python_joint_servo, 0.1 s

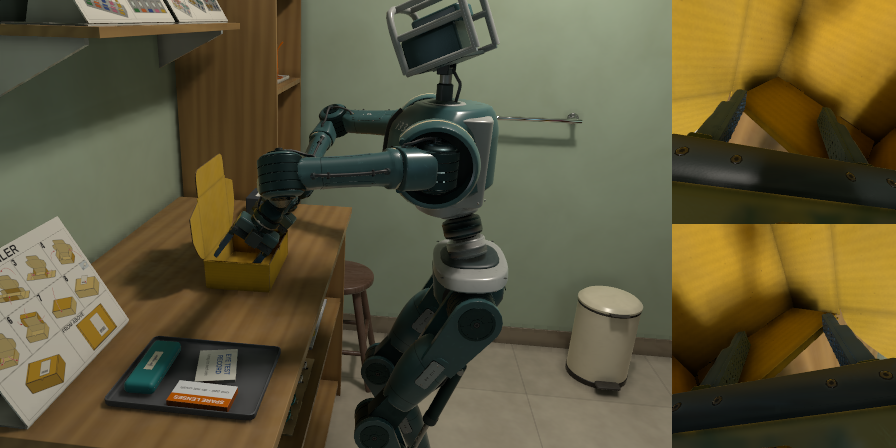R joints 88 31 -116 109 35 -68 14, 515 -116 58, 64 -5 -77, 76 -6 64, 81. L joints 90 24 -116 105 45 -70 17, 515 89 66, 58 7 -81, -80 -14 -59, 80. Torso joints 394. Base. Camera 112 1383 649, 11 -94 -34, -99 -12 2
right.servo_j([1.528, 0.534, -2.031, 1.905, 0.606, -1.193, 0.246])
right.gripper.move(0.081)
left.servo_j([1.579, 0.420, -2.024, 1.834, 0.782, -1.220, 0.303])
left.gripper.move(0.080)
torso.move(0.394)
base.move(0.000, 0.000, 0.000)

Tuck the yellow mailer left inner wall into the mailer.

right.servo_j([1.522, 0.531, -2.038, 1.874, 0.653, -1.170, 0.212])
right.gripper.move(0.080)
left.servo_j([1.573, 0.368, -1.996, 1.697, 1.024, -1.175, 0.067])
base.move(0.000, 0.000, -0.001)
